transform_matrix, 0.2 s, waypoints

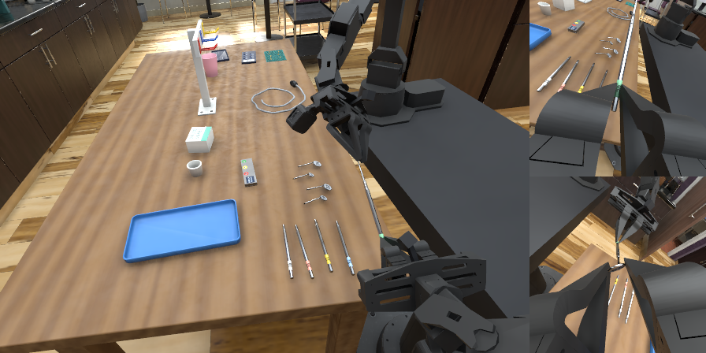R 324 -70 994, 3 88 -48, 68 33 65, 18. L 330 67 924, -5 -90 -44, -100 5 2, 5. Camera 537 320 1315, -10 -76 -64, -98 19 -7
right matrix: -0.731 0.681 0.035 0.324 0.350 0.332 0.876 -0.070 0.585 0.653 -0.481 0.994; gripper: 0.018
left matrix: -0.002 -0.999 -0.052 0.330 -0.437 0.048 -0.898 0.067 0.899 0.021 -0.437 0.924; gripper: 0.005

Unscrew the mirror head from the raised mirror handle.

right matrix: -0.820 0.571 0.032 0.324 0.298 0.378 0.877 -0.070 0.489 0.729 -0.480 0.994; gripper: 0.013
left gripper: 0.000
